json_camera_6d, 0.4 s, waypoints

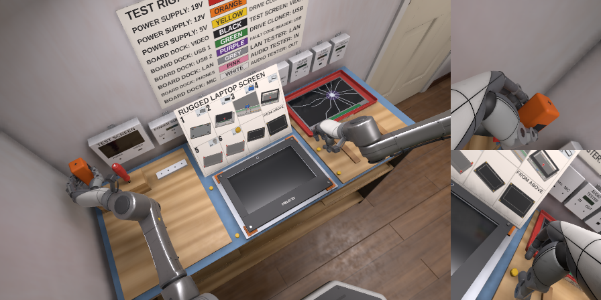R 372 -24 1002, 11 52 85, -47 -72 51, 13, tips 16 30 122, 18 71 123, 7 47 80, -11 43 72. L -449 77 817, -45 -57 68, 87 -45 20, 36, tips 14 -22 134, 24 -74 135, 6 -74 135, -11 -74 131. Base. Camera 1726, -10 -52 -85
{"right": {"position": [0.372, -0.024, 1.002], "rotation": [-0.878, 0.449, -0.168, -0.467, -0.725, 0.506], "gripper": 0.013, "thumb": [0.016, 0.030, 0.122], "index": [0.018, 0.071, 0.123], "middle": [0.007, 0.047, 0.080], "ring": [-0.011, 0.043, 0.072]}, "left": {"position": [-0.449, 0.077, 0.817], "rotation": [-0.199, -0.684, -0.702, 0.868, -0.455, 0.198], "gripper": 0.036, "thumb": [0.014, -0.022, 0.134], "index": [0.024, -0.074, 0.135], "middle": [0.006, -0.074, 0.135], "ring": [-0.011, -0.074, 0.131]}, "base": [0.000, 0.000, 0.000]}

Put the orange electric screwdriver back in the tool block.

{"right": {"position": [0.371, -0.024, 1.004], "rotation": [-0.878, 0.449, -0.168, -0.467, -0.724, 0.507], "gripper": 0.013, "thumb": [0.016, 0.030, 0.122], "index": [0.018, 0.071, 0.124], "middle": [0.007, 0.047, 0.081], "ring": [-0.011, 0.043, 0.072]}, "left": {"position": [-0.446, 0.103, 0.861], "rotation": [-0.205, -0.687, -0.697, 0.868, -0.457, 0.196], "gripper": 0.021, "thumb": [0.019, -0.067, 0.116], "index": [0.022, -0.049, 0.127], "middle": [0.006, -0.062, 0.130], "ring": [-0.011, -0.068, 0.130]}, "base": [0.000, 0.000, 0.000]}
